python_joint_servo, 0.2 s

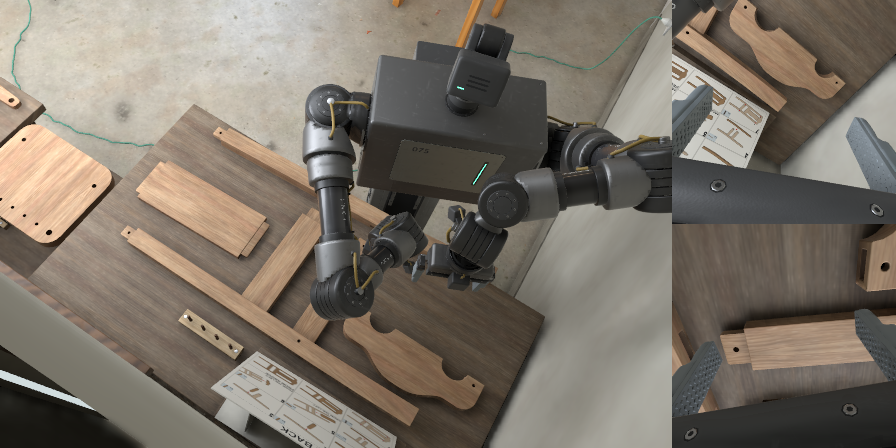R joints 81 -9 -125 136 -73 -30 -20, 232 -83 126, 0 0 -100, 96 -29 0, 110. L joints 145 4 -110 111 -53 45 -157, 391 18 519, 0 0 -100, 0 100 0, 110. Torso joints 869. Base. Camera 779 -225 1551, -42 1 -91, -13 99 7
right.servo_j([1.409, -0.148, -2.177, 2.379, -1.272, -0.527, -0.345])
right.gripper.move(0.110)
left.servo_j([2.530, 0.068, -1.912, 1.940, -0.922, 0.792, -2.738])
left.gripper.move(0.110)
torso.move(0.869)
base.move(0.000, 0.000, 0.000)

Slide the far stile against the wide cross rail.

right.servo_j([1.407, -0.173, -2.187, 2.400, -1.285, -0.543, -0.294])
left.servo_j([2.541, 0.069, -1.891, 1.959, -0.921, 0.790, -2.710])
base.move(-0.032, 0.001, -0.036)
